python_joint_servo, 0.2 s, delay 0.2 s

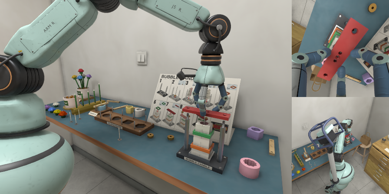R joints 83 42 73 10 64 -58, 67 -601 990, 1 1 -100, 87 -49 1, 43, tips 0 -30 146, 25 17 145, -24 17 145. Torso joints 271. Base. Camera -466 -466 1174, 96 13 -26, 13 -99 -2
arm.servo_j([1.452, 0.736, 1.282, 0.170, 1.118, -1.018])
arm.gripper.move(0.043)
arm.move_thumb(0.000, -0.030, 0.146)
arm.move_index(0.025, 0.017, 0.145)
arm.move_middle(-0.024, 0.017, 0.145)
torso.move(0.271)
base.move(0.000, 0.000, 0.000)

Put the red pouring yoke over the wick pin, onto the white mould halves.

arm.servo_j([1.443, 0.758, 1.286, 0.157, 1.102, -0.999])
arm.gripper.move(0.028)
arm.move_thumb(0.000, -0.020, 0.143)
arm.move_index(0.020, 0.012, 0.143)
arm.move_middle(-0.019, 0.010, 0.143)
